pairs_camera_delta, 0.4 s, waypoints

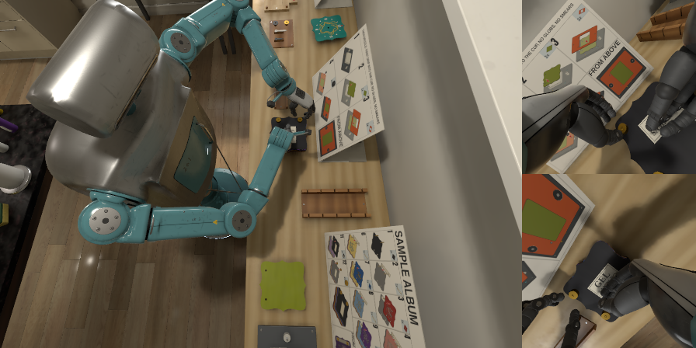R 109 -181 937, 17 -74 65, 0 66 75, 5, tips 15 37 124, 21 57 125, 4 57 125. L 159 -240 937, 6 31 95, -98 -15 12, 26, tips 15 -26 125, 23 -67 125, 7 -67 126. Base. Camera 1718, -6 -32 -95

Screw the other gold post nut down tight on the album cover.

R: position x=+1 y=+6 z=+12 rotation rx=+1.2 ry=+0.3 rz=-0.1 grip=+8 thumb thumb_x=+0 thumb_y=+0 thumb_z=+0 index index_x=+0 index_y=+0 index_z=+0 middle middle_x=+0 middle_y=+16 middle_z=+3 | L: position x=+3 y=+6 z=+20 rotation rx=+0.0 ry=-0.1 rz=+0.0 grip=-1 thumb thumb_x=+0 thumb_y=-1 thumb_z=+0 index index_x=+0 index_y=+0 index_z=+0 middle middle_x=+0 middle_y=+0 middle_z=+0
